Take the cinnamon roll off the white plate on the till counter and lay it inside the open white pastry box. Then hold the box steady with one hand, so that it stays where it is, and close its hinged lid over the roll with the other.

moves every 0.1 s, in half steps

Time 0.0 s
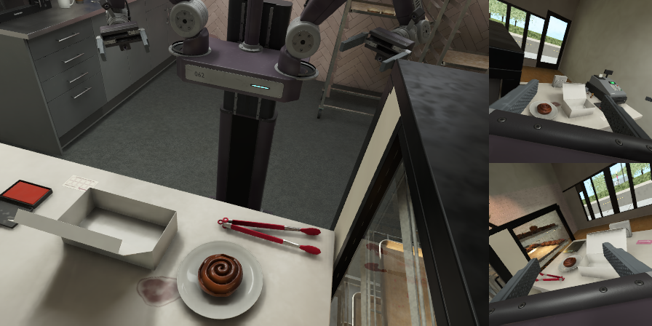C538 R424586473536509407407516466110e415518534 L579564444425508434434492575110e590511495

R499500499 L499500499
R499504499 L499502499
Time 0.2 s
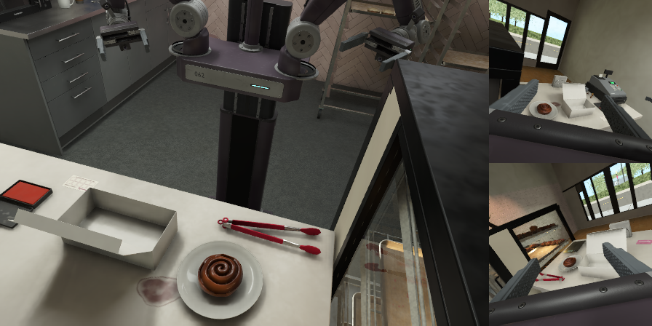C538 R424586473536509407407516466110e415518534 L579564444425508434434492575110e590511495

R499512499e500512500 L500512497e500512500
R499524499e503524500 L501524499e500526500
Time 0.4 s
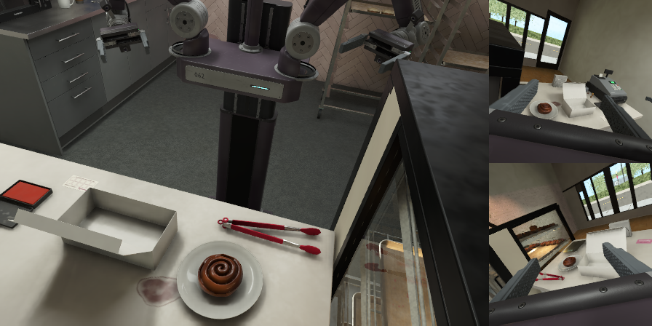C538 R424588473535509407407516466110e414519534 L579566444425508434434492575110e590511495

R500534497e504534499 L500534500e499538501
R501544499e499544501 L499544499e500542500
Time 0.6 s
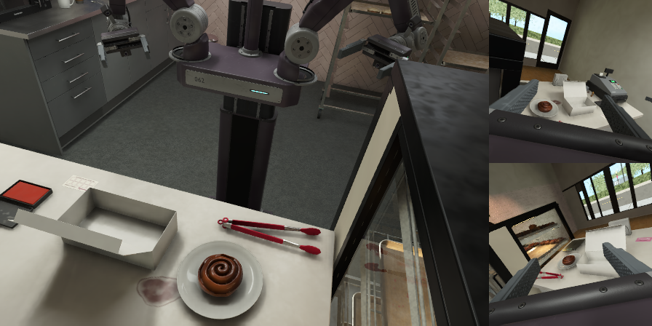C538 R424592473536509407407516466110e414523534 L579570444425508434434492575110e590515495

R500554500e491552502 L499554499e507548499
R499554499e491552502 L500554497e507548499
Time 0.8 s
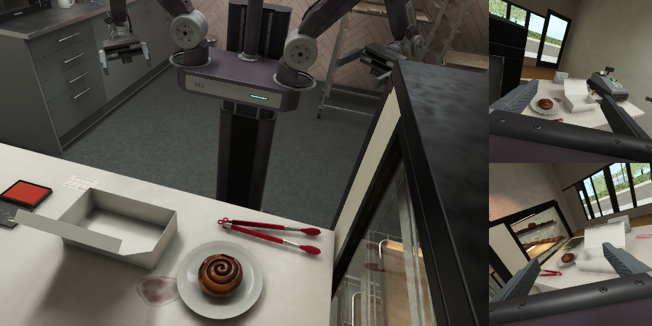C538 R424598473535509407407516466110e414529534 L579576444425508434434492575110e590520495

R499546499e497546500 L500546497e503544500
R499542499e500542500 L499542499e500542500
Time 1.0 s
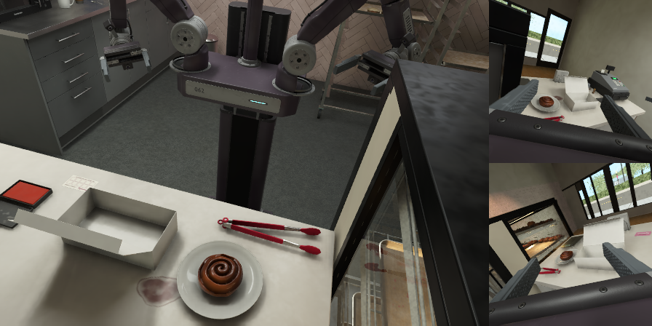C538 R424603473536509407407516466110e413534534 L579581444425508434434492575110e591525495

R499538499e503538500 L500540500e497540500
R501540499e503540500 L500540500e499542501
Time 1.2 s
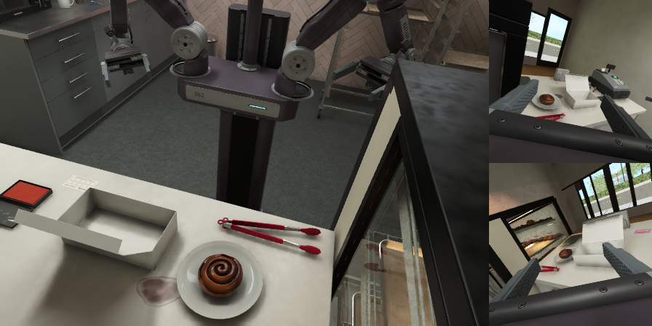C538 R424607473535509407407516466110e413538534 L579585444425508434434492575110e591529495

R501542499e500542500 L500542497e500542500
R499542499e500542500 L500540497e499542499
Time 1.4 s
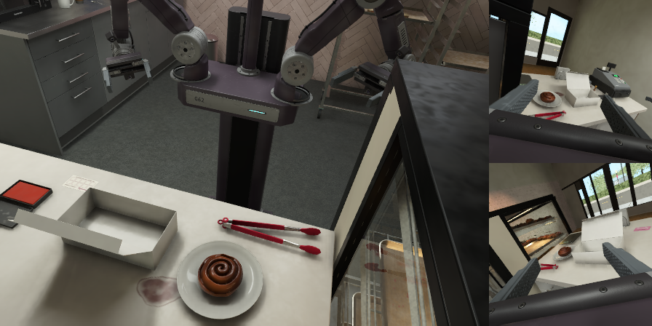C538 R424611473535509407407516466110e413542535 L579589444425508434434492575110e591534495

R499540499e501540499 L499540499e497542500
R499544499e500542500 L499544499e500544500
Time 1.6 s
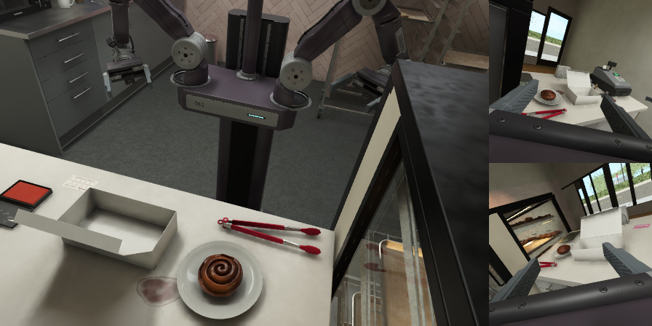C538 R424616473536509407407516466110e413547534 L579594444425508434434492575110e591538495

R501542499e500542500 L499542499e500544500
R500542500e500542500 L500542500e500542500
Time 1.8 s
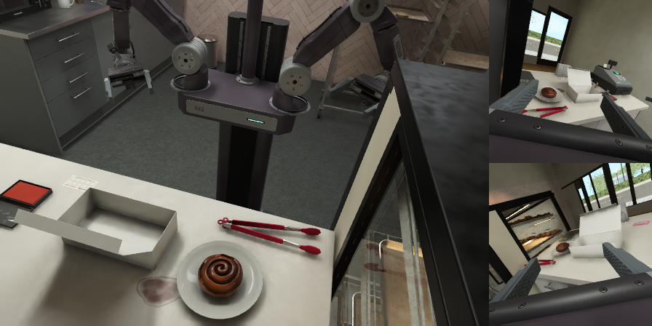C538 R424620473536509407407516466110e413551534 L579598444425508434434492575110e591543495

R499540499e503540500 L500540500e499542501
R499542499e501542499 L500542497e499542501
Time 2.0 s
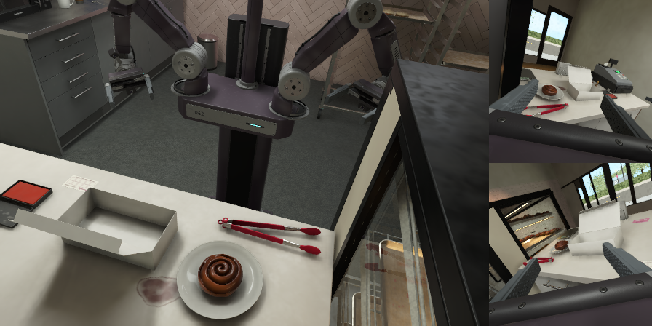C538 R424625473535509407407516466110e413556535 L579603444425508434434492575110e591547495

R500540497e504540499 L500540497e497542500
R500534497e509536498 L499534499e493540501
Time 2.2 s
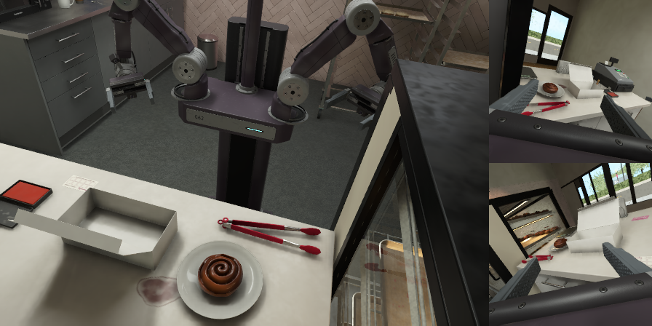C538 R424629473535509407407516466110e413560534 L579607444425508434434492575110e591552495

R500522500e510524499 L500522500e493528501
R500510500
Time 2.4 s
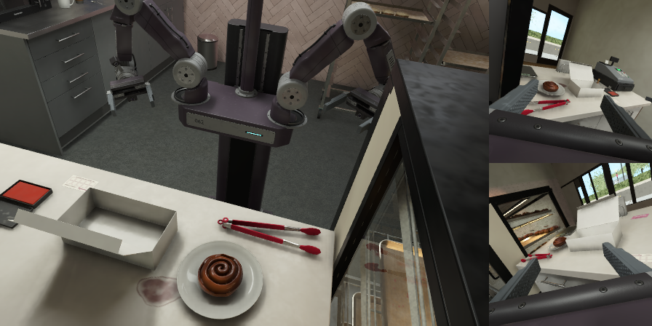C538 R424631473535509407407516466110e415563534 L579609444425508434434492575110e590555495

hold
hold
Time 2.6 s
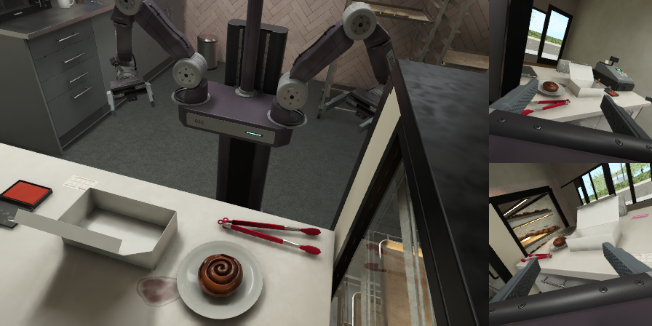C538 R424631473535509407407516466110e415563534 L579609444425508434434492575110e589555495

hold
hold
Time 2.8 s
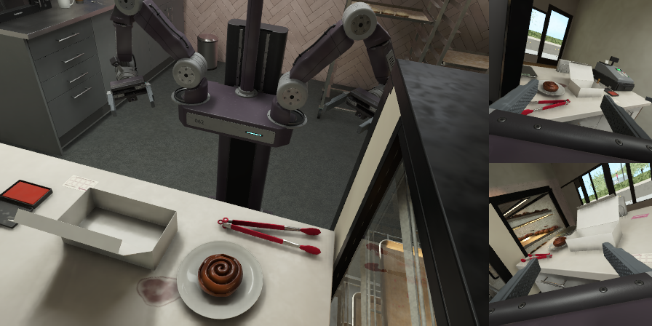C538 R424631473535509407407516466110e414563534 L579609444425508434434492575110e590555495

L491508487503500497500
L479514473503500494500
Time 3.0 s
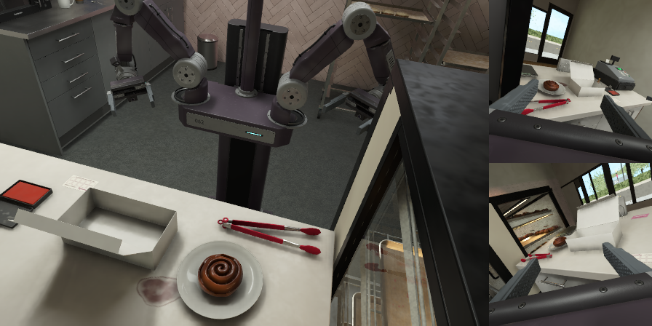C538 R424631473535509407407516466110e414563534 L578610443425509435434492575110e589555495

R499500499 L460524453508500490500
L447532435511500485500
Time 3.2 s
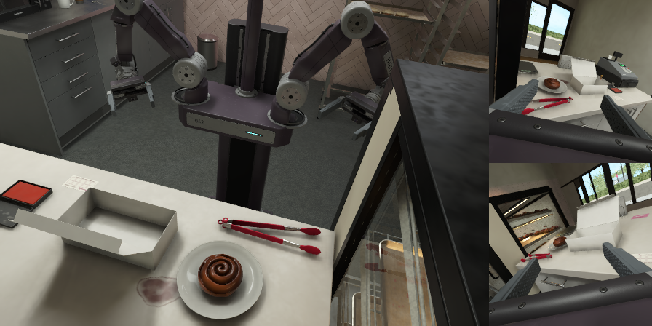C538 R424631473535509407407516466110e414563534 L574612437425514435434492575110e587554493

L439538426512500484500
L436540423514500482500
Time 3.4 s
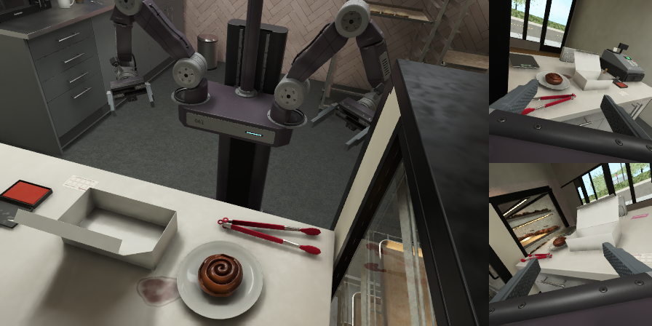C538 R424631473535509407407516466110e415563534 L567616430426521436434493574110e583552489

L436542423514500482500
L437542422514500482500
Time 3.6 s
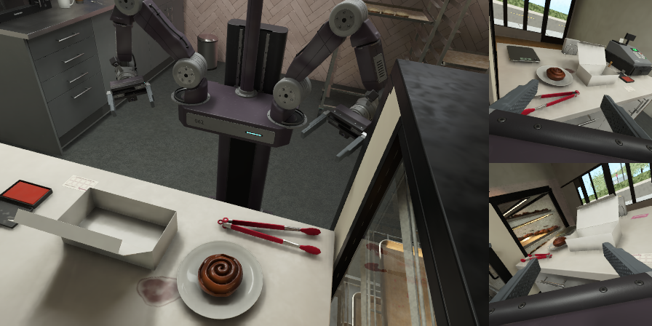C538 R424631473535509407407516466110e415563534 L560621421427529438434493575110e578551486

L437540422514498482500
L437540422512498481500
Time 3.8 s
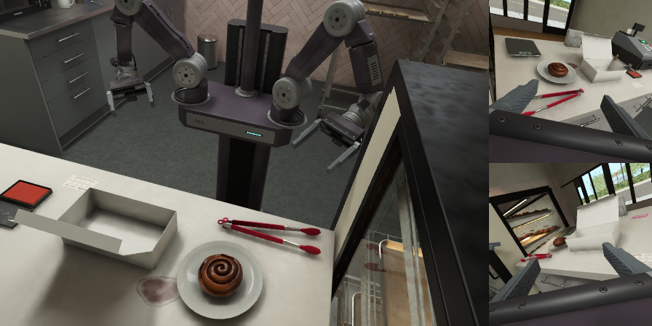C538 R424631473535509407407516466110e415563534 L553625413429536439433494574110e574551482

L437540425511498482500
L439540423512500484500
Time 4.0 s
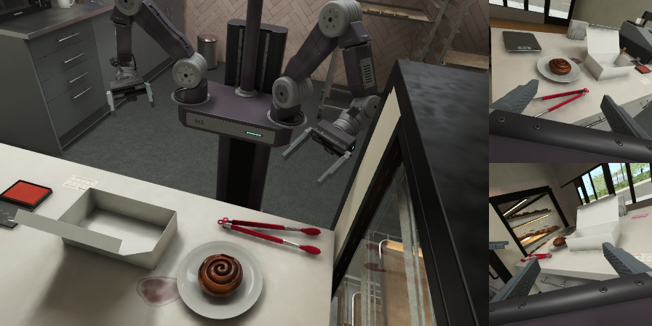C538 R424631473535509407407516466110e415563534 L547629405432543441433495574110e571551479

L439540423514500482500
L439540423512498481500
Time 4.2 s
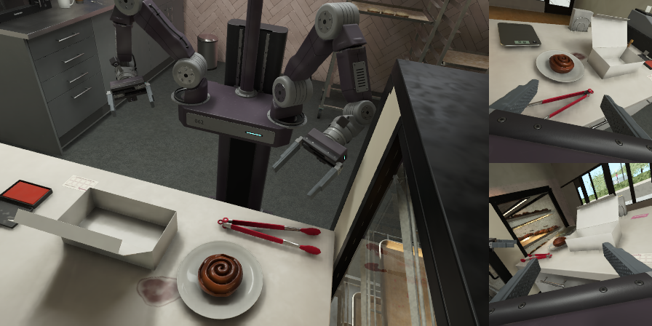C538 R424631473535509407407516466110e415563534 L540634397434550444433495574110e567552474

L439538423511498482500
L439538423511498482500
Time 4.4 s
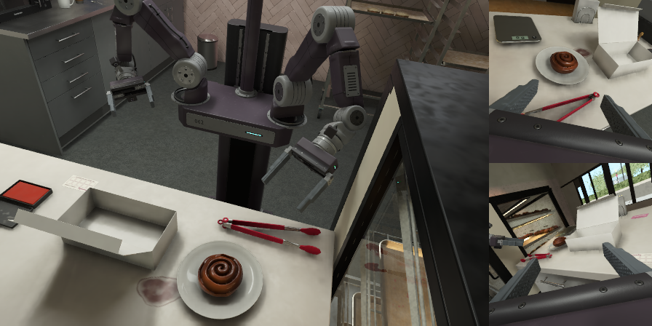C538 R424631473535509407407516466110e415563534 L534638389438557446433497574110e564553469

L439538423512498484500
L439538423512500484500
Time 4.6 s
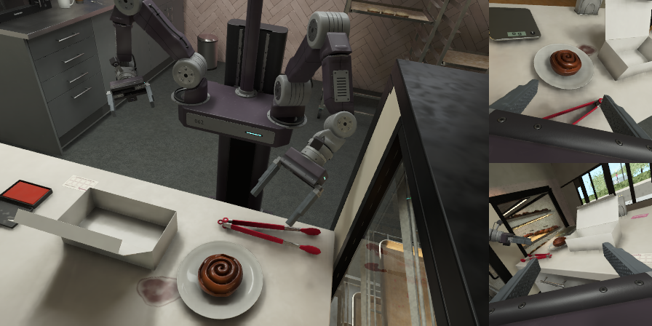C538 R423631473535509407407517466110e415563534 L527642382441563449433497574110e560556464

L439538420511500482500
L440538422511498482500
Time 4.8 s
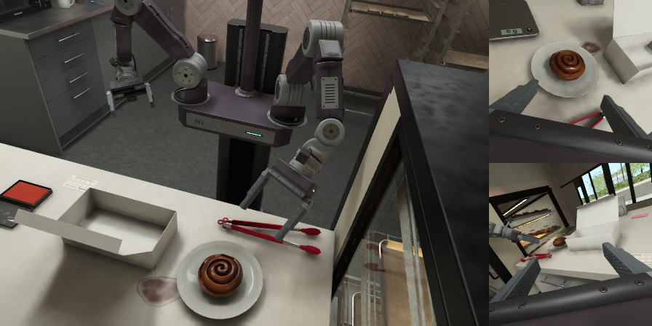C538 R424631473535509407407517466110e415563534 L520646373445569452433498574110e556559458

L440536425511498482500
L444532429509500483500
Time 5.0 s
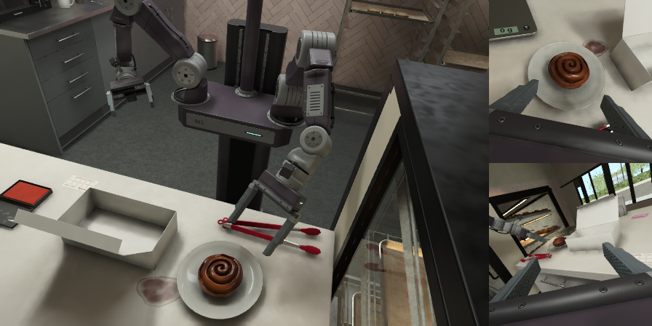C538 R423631473535509407407517466110e415563534 L514650366450574456433499574110e552565451

L459524446506500489500
L473516465505498493500
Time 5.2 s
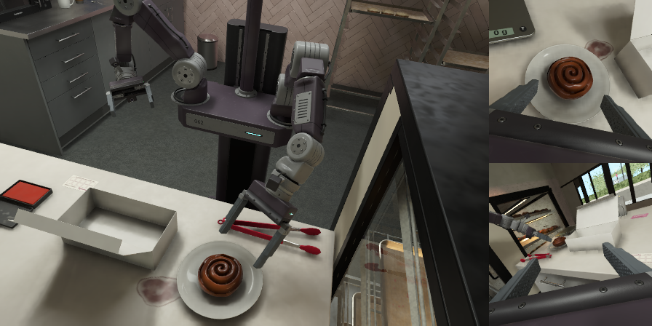C538 R423631473535509407407517466110e415563534 L511653361452577457433499574110e548570446

L490506482
hold
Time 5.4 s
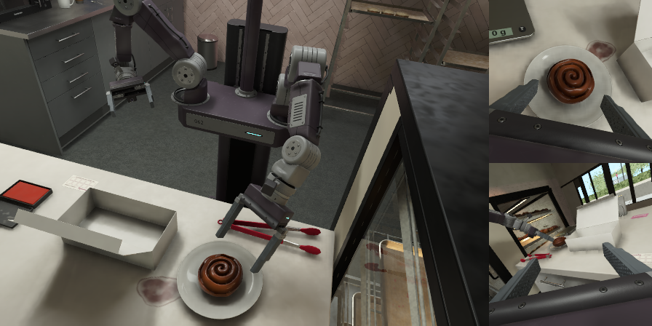C538 R423631473535509407407517466110e415563534 L509654359454578458433499574110e547572445

hold
hold
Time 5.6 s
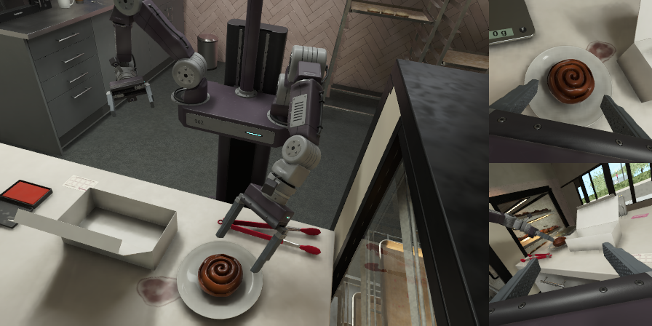C538 R423631473535509407407517466110e414563534 L509653359454578458432500574110e547572445

hold
hold
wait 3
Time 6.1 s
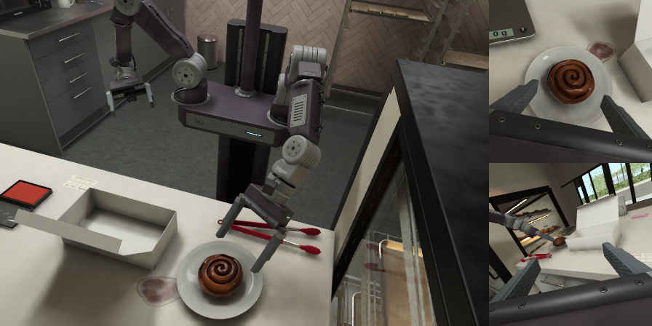C538 R423631473536509407407517466110e414563534 L509653359454578458432500574110e547572445

L496502496
L488510489
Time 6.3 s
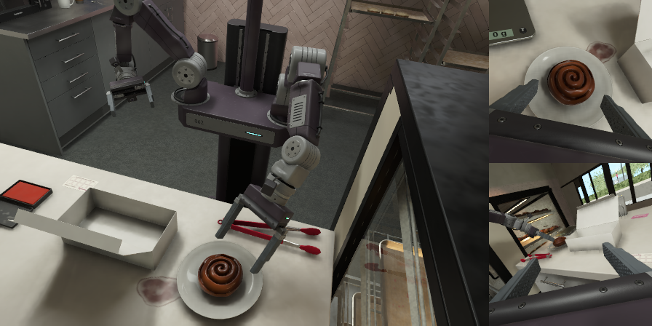C538 R423631473536509407407517466110e414563534 L508654358454578458432500574110e547573444

L476524479
L468534470
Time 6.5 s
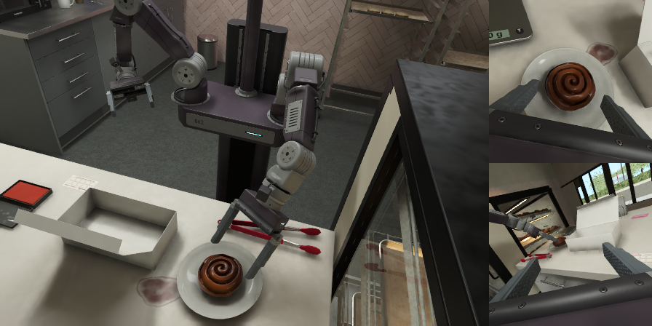C538 R423631473535509407407517466110e414563534 L505657356454578458432500574110e545576442

L466540469
L470540473
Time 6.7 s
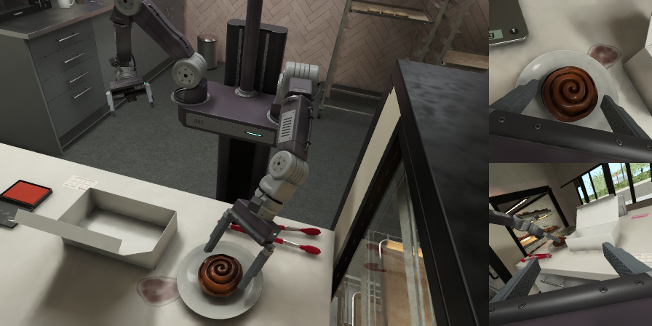C538 R423631473535509407407517466110e415563534 L502661352454578458433500574110e543581439

L477534480
L484524485
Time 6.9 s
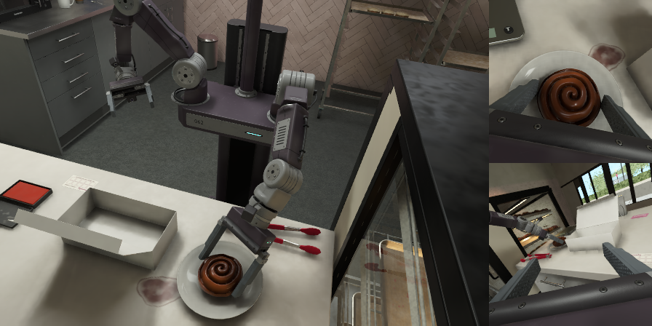C538 R423631473535509407407517466110e415563534 L499665350454578458432500574110e541586437

L492514491
L497506497
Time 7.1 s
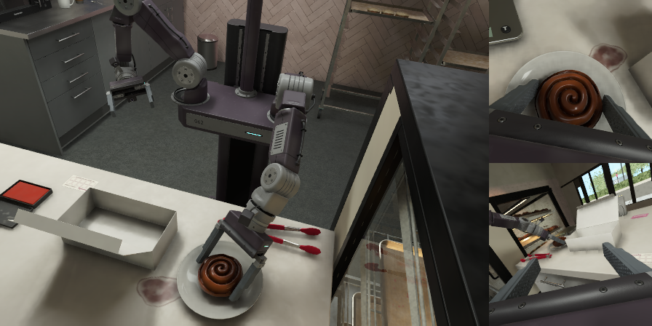C538 R423631473535509407407517466110e415563534 L498666349454578458432500574110e541588436

hold
hold
hold
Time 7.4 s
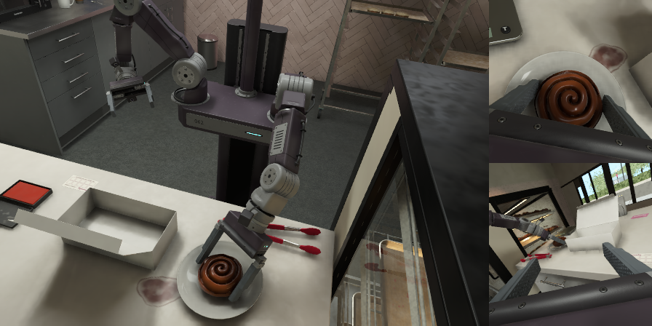C538 R423631473535509407407517466110e414563534 L498666349454578458432500574110e541589436

L501498501500500500497
hold
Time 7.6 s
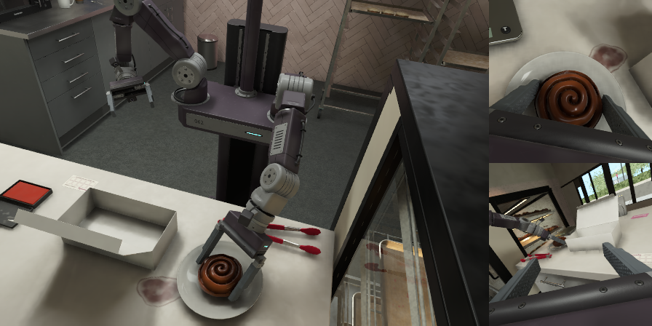C538 R423631473536509407407517466110e414563534 L498666349454578458432500574107e541589436

L501500501500500500497
hold
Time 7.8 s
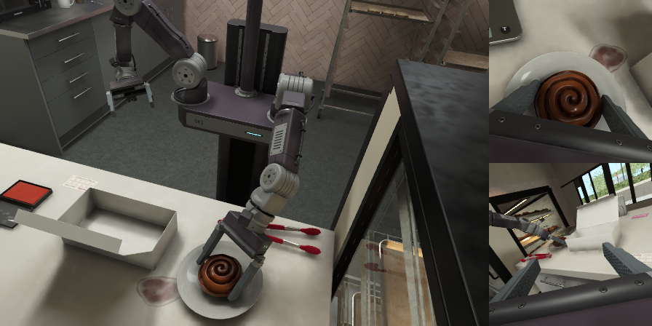C538 R423631473536509407407517466110e414563534 L498667349454578458432500574104e541589436

L504498502500500500497
hold
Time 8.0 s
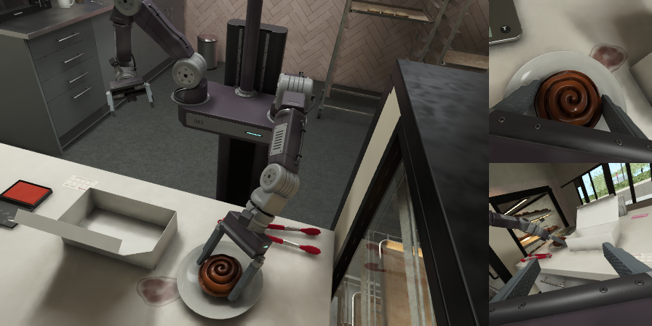C538 R423631473536509407407517466110e414563534 L498667349454578458432500574103e541589436

L501498501500500500497
L501498501500500500497
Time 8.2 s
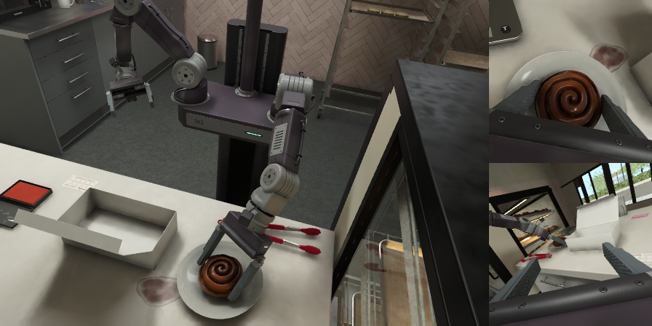C538 R423631473536509407407517466110e414563534 L498667349454578458432500574102e541589436

L501498501500500500497
L501498501499500501497
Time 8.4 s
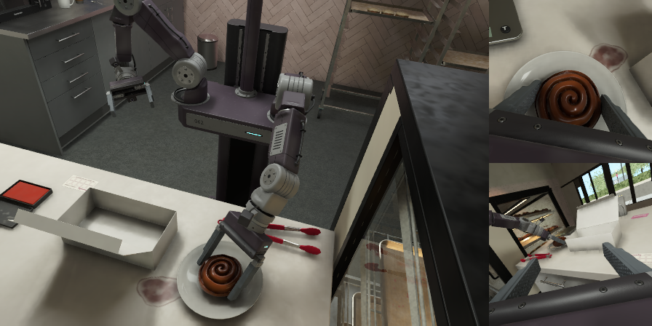C538 R423631473536509407407517466110e414563534 L498667349454578458432500574101e541589436

L501498501499500501497
L501498501500500500497
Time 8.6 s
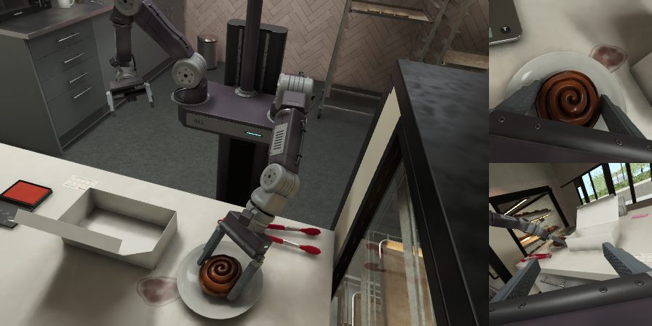C538 R423631473536509407407517466110e414563534 L498667349453578457432500574100e541589436

L501498501500500500497
L501498501500500500497
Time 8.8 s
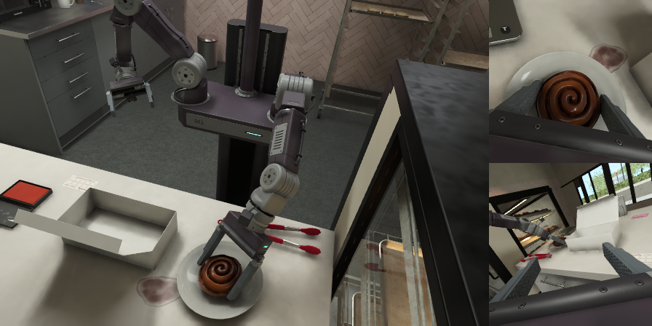C538 R423631473536509407407517466110e414563534 L498667349454578458432500574099e541589436

L503490503500500500497
L503474503500500500497
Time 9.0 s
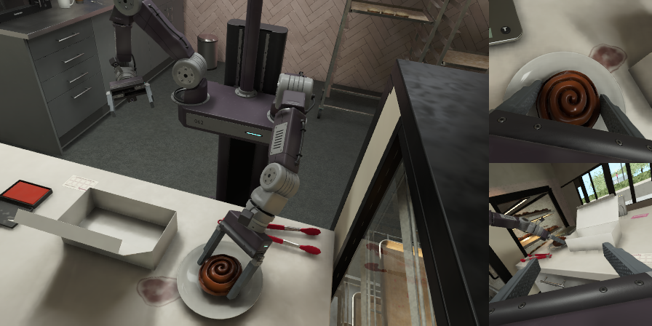C538 R423631473536509407407517466110e414563534 L498666349454578458432500574098e541588436

L494454505494496505497
L484434509487488515497
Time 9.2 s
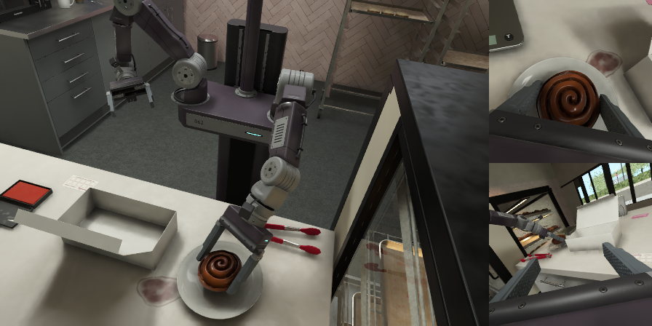C538 R423631473536509407407517466110e414563534 L498662349453577456432500573097e541585437

L476422519481480517497
L472416523478474514497
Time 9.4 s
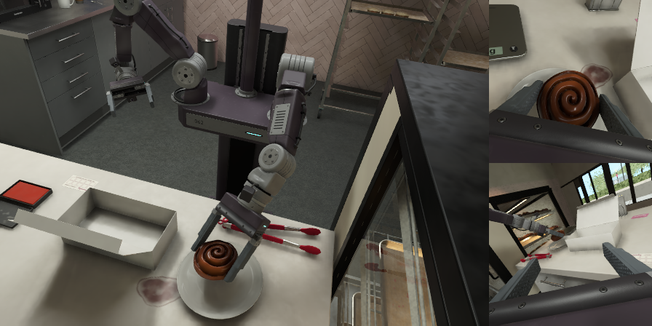C538 R423631473536509407407517466110e414563534 L494652352452568445425501566096e540577442

L463416531478472506497
L451422536482472498497
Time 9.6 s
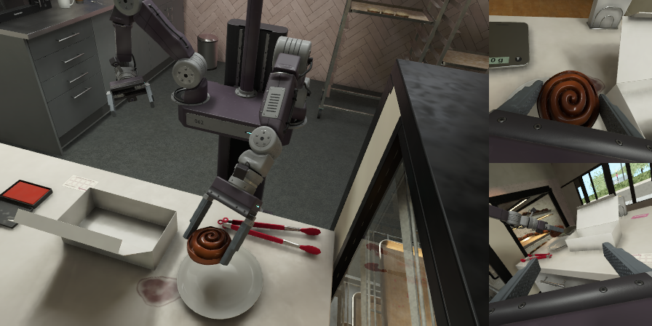C538 R423631473536509407407517466110e414563534 L490643355458563435419505558095e537569449

L437434541486474494497
L421450541488474492497
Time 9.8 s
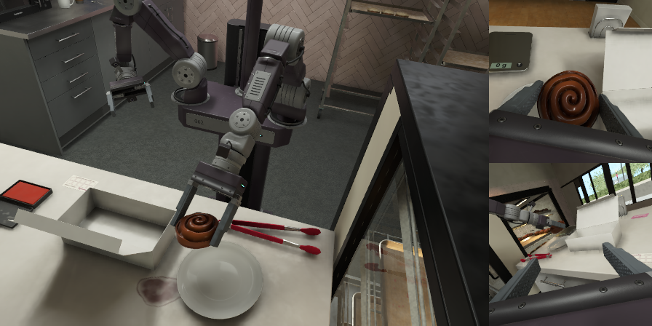C538 R423631473536509407407517466110e414563534 L483637359466561428414509549094e532564456

L412470539490476492497
L406488539498476491497
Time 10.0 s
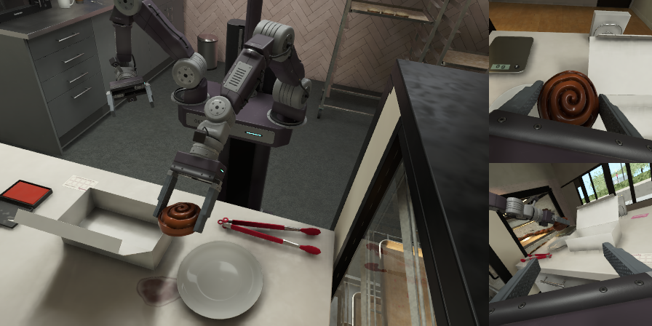C538 R423631473535509407407517466110e414563534 L473635363474560424410514541094e525564460

L406504536506476495497
L406518536517476498497
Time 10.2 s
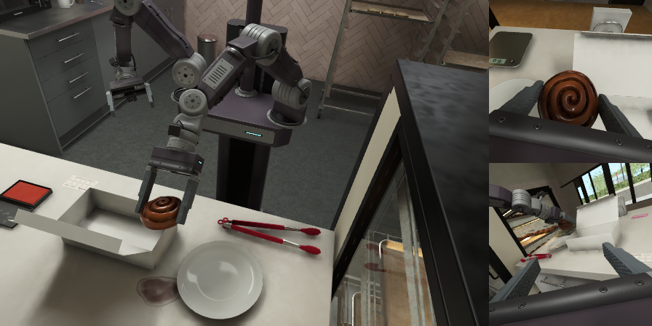C538 R423631473535509407407517466110e415563534 L463636367482563424407514533093e517568462

L412526534525480504497
L421532531531488510497
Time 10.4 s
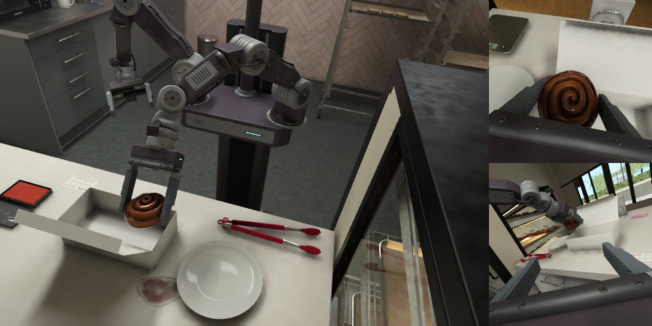C538 R423631473535509407407517466110e415563534 L453639370487570430405510528093e510575461

L438528524528494513497
L458518516521498511497
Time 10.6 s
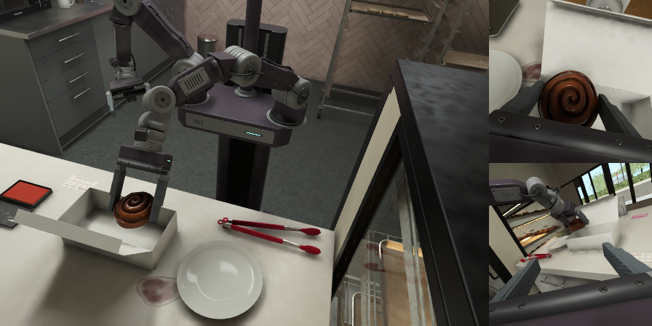C538 R423631473535509407407517466110e415563534 L447642373485576437404503527092e506582459

L478506509512500508497
L493500504504500504497
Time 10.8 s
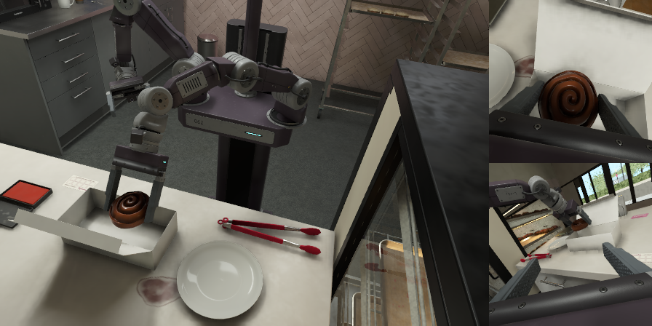C538 R423631473535509407407517466110e415563534 L445643373483578440404500527092e504586457

L500496500500500503497
L503496500499500501497
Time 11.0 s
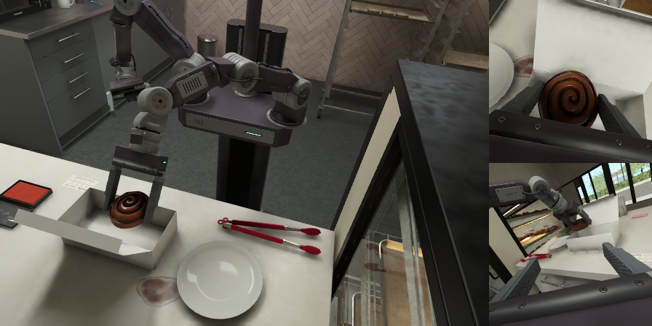C538 R423631473535509407407517466110e415563534 L445643373483578439404500527091e504586457

L503496500500500500497
L503498500500500500497
